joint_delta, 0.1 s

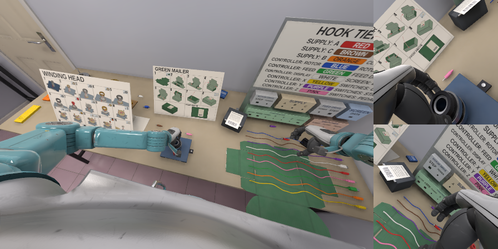R joints 72 82 -90 125 43 -51 60, 419 -352 223, 0 0 -100, 100 0 0, 57, tips 15 11 124, 24 83 125, 6 83 125. L joints 42 44 -84 117 7 -71 79, 382 149 80, 0 1 -100, -100 9 0, 43, tips 15 -20 124, 23 -78 125, 6 -77 125. Torso joints 422. Base. Head 14 55. Camera 104 18 668, 56 14 -82, 24 -97 0

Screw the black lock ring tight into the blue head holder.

R499500500499500501500501t500500500i500501500m500501500 L582566436474623749245485t500489497i500506499m500504499 B500500500
